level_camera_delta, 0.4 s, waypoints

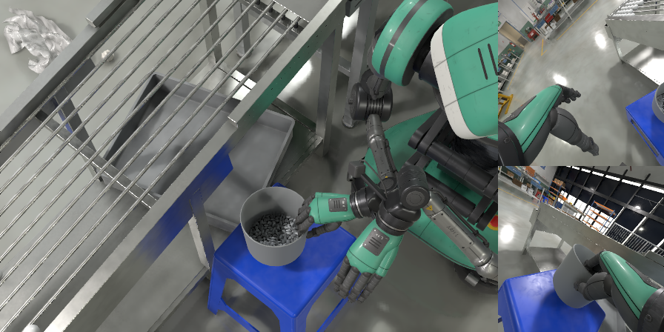R 64 1519 596, -45 89 -12, -89 -45 4, 0, tips 16 41 124, 21 57 125, 5 50 125, -12 50 121, -27 55 109. L 150 1298 443, 0 100 0, 64 0 77, 96, tips 15 12 123, 21 -106 124, 4 -106 125, -13 -107 122, -28 -104 102. Camera 1972, -4 89 45, 100 4 0

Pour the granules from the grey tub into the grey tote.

R499486563484531500500t500527487i499484493m500494497r500497499l500499500 L500500500500500500500
